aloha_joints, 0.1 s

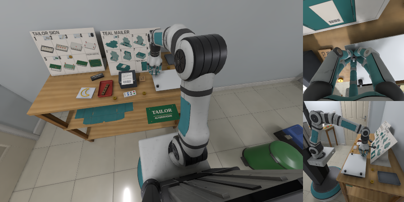R joints -3 21 91 0 68 160, 613 29 848, 0 0 -100, -93 -38 -1, 13, tips 0 -14 146, 15 -5 146, 9 12 146, -8 11 146, -12 -4 146. Torso joints 427. Base. Head -11 55. Camera 12 172 1362, 56 -11 -82, -20 -98 0
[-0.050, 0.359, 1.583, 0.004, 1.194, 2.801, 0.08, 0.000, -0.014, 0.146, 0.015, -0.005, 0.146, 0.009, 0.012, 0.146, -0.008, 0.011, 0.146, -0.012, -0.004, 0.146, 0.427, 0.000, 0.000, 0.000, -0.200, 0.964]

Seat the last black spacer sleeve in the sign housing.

[-0.050, 0.359, 1.583, 0.003, 1.193, 2.801, 0.00, 0.000, -0.010, 0.144, 0.008, -0.003, 0.143, 0.005, 0.008, 0.143, -0.004, 0.007, 0.143, -0.006, -0.002, 0.143, 0.427, 0.000, 0.000, 0.000, -0.200, 0.964]
